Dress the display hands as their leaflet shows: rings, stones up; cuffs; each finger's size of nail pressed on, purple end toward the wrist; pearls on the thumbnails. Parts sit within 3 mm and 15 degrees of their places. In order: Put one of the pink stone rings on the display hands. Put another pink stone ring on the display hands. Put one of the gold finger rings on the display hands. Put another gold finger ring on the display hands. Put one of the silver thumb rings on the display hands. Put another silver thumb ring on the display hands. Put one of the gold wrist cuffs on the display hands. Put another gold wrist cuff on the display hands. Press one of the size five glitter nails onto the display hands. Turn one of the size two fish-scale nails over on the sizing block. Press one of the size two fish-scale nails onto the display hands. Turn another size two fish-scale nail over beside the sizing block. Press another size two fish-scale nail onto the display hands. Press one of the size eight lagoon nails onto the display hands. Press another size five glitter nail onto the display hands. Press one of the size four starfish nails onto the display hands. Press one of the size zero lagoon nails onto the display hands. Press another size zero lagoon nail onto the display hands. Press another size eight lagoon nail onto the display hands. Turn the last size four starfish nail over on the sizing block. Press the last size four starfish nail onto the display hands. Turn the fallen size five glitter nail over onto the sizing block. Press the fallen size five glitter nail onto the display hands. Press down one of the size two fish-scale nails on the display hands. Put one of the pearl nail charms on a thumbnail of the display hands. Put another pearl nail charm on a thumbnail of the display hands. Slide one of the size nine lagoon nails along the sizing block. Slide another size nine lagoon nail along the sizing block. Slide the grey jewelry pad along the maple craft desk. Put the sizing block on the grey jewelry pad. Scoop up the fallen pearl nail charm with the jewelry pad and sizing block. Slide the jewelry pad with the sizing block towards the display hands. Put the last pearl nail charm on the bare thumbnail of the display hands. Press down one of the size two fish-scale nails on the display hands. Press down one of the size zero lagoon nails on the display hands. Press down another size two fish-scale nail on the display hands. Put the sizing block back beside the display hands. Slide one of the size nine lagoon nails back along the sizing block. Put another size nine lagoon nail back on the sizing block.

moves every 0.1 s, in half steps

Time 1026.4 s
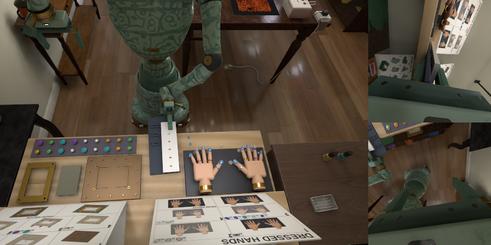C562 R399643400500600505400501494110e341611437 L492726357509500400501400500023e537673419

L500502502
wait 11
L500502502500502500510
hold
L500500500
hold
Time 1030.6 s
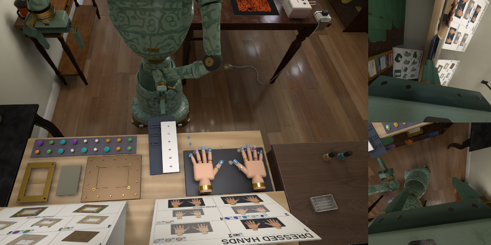C562 R399643400500600505400501494110e341611437 L483726379509514401502401486000e539680426

L502498498
L502500492e496492492
L502500488
L502498486
L502500486
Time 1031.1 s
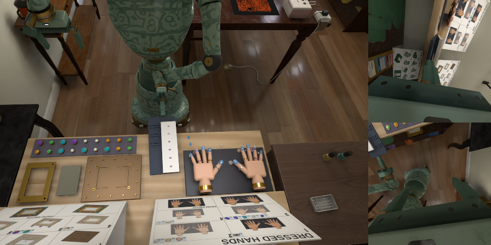C562 R398643400500600505400501494110e341611437 L483726377509515401501401486000e538679424

L502500486
L503500480
L503500474
L503500472
L501500472
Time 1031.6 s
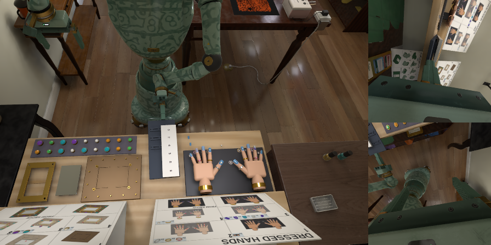C562 R399643400500600505400501494110e341611437 L483726371509514401501401486000e538677422

L503500472
L503500472e492484486
L503500472e490484486
L501500472e492488488
L503500472e494490490
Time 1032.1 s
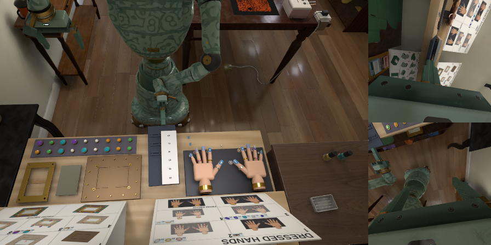C562 R399643400500600505400501494110e341611437 L484726364509514401501401486000e536673419

L503500472e494490492
L503500472e492490492
L503500472e492490492
L503500472e492490492
L503500472e492490492
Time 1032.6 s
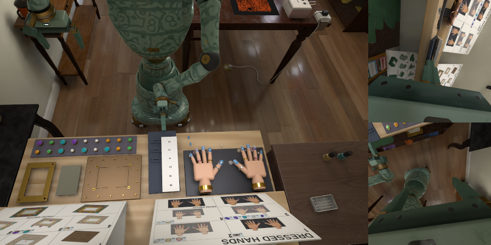C562 R399643400500600505400501494110e341611437 L485726357509514401502401486000e534670417

L501500476
L501500482
L502500490
hold
L500500498
hold
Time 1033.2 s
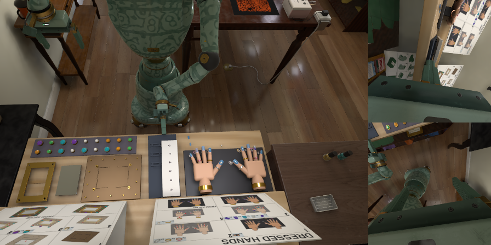C562 R399643400500600505400501494110e341611437 L485726353509515401502401486000e533669416

L500498500500500500514
L500494508504498502500
L503498518512496502500
L503486528516494502500
L507470538520490505500
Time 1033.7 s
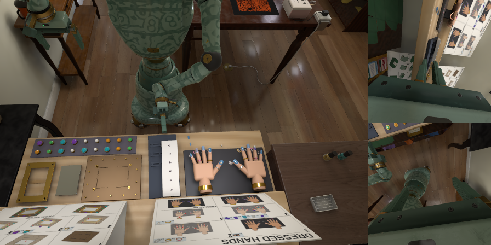C562 R398643399501600505400501494110e341611437 L485724356511521403503402479014e536668415

L517454536528480511500e540482495
L529446533536470517500e542484499
L533444533541464519500e540494505
L537440535543462519500e532504509
L539440535543460519500e524510513
